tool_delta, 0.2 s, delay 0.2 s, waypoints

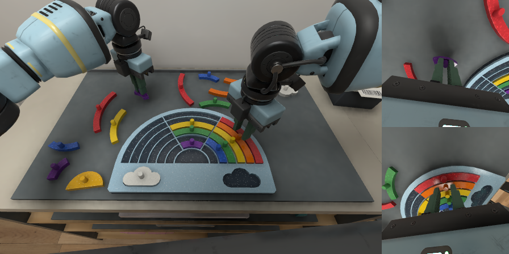R 129 354 259, 0 100 0, 50 1 -87, 24. L -158 365 430, 1 100 0, 80 0 -60, 11. Base. Head -5 53. Camera 421, 0 79 61, 100 0 0

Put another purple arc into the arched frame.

R600470493500500480500 L484610473500500517489 B500500500
